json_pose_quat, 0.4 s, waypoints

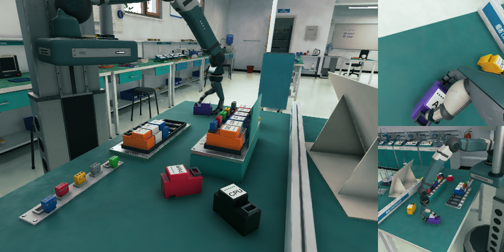R 209 535 819, -46 -37 -80, 62 51 -60, 70, tips 15 4 124, 21 88 125, 4 89 125. Base. Camera 944 -352 1128, -65 68 -34, 71 70 3
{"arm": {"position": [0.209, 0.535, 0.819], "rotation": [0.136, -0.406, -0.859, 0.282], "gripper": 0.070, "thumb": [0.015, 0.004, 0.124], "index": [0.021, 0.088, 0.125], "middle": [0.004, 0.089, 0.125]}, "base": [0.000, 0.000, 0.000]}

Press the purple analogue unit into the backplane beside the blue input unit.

{"arm": {"position": [0.223, 0.493, 0.859], "rotation": [0.136, -0.402, -0.858, 0.288], "gripper": 0.055, "thumb": [0.016, 0.034, 0.122], "index": [0.021, 0.072, 0.124], "middle": [0.004, 0.081, 0.124]}, "base": [0.000, 0.000, 0.001]}
